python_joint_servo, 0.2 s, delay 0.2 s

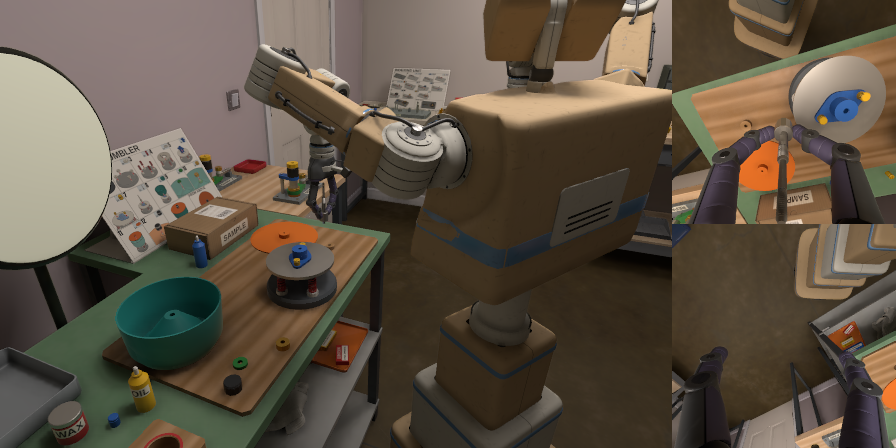R joints -23 137 37 121 -68 38 63, 318 -351 1156, 0 0 -100, 0 100 0, 126, tips 0 -74 146, 0 74 147. L joints 114 23 -115 97 -72 19 95, 409 211 1041, 0 0 -100, -38 93 0, 16, tips 0 16 146, 0 -16 146. Torso joints 578. Base. Camera -456 685 1495, 77 -46 -45, -51 -86 -1
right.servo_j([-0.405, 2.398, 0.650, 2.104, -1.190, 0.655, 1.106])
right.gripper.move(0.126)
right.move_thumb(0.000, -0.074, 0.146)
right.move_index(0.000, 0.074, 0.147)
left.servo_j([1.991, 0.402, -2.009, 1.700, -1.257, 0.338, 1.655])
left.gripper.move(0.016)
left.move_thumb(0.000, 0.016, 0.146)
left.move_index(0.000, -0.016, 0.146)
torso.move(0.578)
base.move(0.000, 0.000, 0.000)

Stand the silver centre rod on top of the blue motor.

right.servo_j([-0.401, 2.395, 0.651, 2.110, -1.191, 0.655, 1.110])
left.servo_j([1.993, 0.405, -2.007, 1.707, -1.258, 0.337, 1.659])
left.gripper.move(0.001)
left.move_thumb(0.000, 0.001, 0.139)
left.move_index(0.000, 0.007, 0.136)
base.move(0.035, -0.027, 0.218)
